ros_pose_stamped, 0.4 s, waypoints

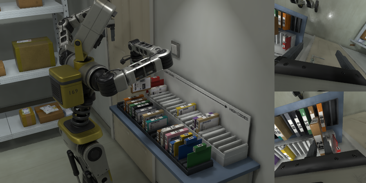R 392 23 216, 14 -1 -99, 12 99 1, 21. L 380 360 396, 0 0 -100, 0 100 0, 110. Base. Camera -590 -1447 941, 50 76 -41, 83 -56 -3
right_pose: {position: {x: 0.3924, y: 0.0232, z: 0.2157}, orientation: {x: 0.060, y: 0.996, z: -0.001, w: 0.071}}
right_gripper: {position: 0.0207}
left_pose: {position: {x: 0.3800, y: 0.3601, z: 0.3960}, orientation: {x: 0.000, y: 1.000, z: -0.001, w: 0.000}}
left_gripper: {position: 0.1100}
base: {forward: 0.0000, left: 0.0000, turn_left: 0.000}

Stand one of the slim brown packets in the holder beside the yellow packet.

right_pose: {position: {x: 0.4515, y: -0.1067, z: 0.2335}, orientation: {x: 0.061, y: 0.996, z: -0.004, w: 0.071}}
right_gripper: {position: 0.0004}
left_pose: {position: {x: 0.3799, y: 0.3602, z: 0.3958}, orientation: {x: -0.001, y: 1.000, z: -0.001, w: 0.000}}
base: {forward: -0.0001, left: 0.0001, turn_left: 0.000}
